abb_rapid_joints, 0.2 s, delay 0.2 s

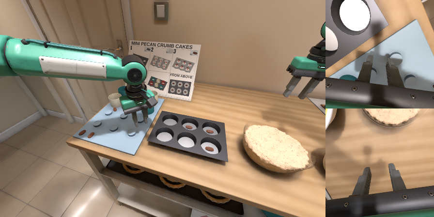R joints 133 70 -112 96 -74 106 -135, 520 -483 1014, 0 0 -100, 32 95 0, 36. L joints 121 28 -110 110 114 -77 101, 504 75 906, 0 0 -100, -44 90 0, 27. Torso joints 452. Base. Head -1 38. Camera 141 -3 1255, 79 -2 -62, -2 -100 0
T_ROB_R: MoveAbsJ [132.9,69.6,-112.2,96.1,-74.0,106.5,-135.3], vmax, fine, tool0;
T_ROB_R: g_MoveTo 35.8;
T_ROB_L: MoveAbsJ [120.9,27.9,-110.3,110.1,113.9,-76.8,100.8], vmax, fine, tool0;
T_ROB_L: g_MoveTo 27.1;
Set_torso [451.5];
Set_base [0.0,0.0,0.0];
Set_head [-1.2,37.9];

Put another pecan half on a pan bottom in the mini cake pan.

T_ROB_R: MoveAbsJ [132.9,69.6,-112.2,96.0,-74.0,106.4,-135.4], vmax, fine, tool0;
T_ROB_L: MoveAbsJ [120.9,42.4,-110.6,116.2,110.6,-81.5,72.6], vmax, fine, tool0;
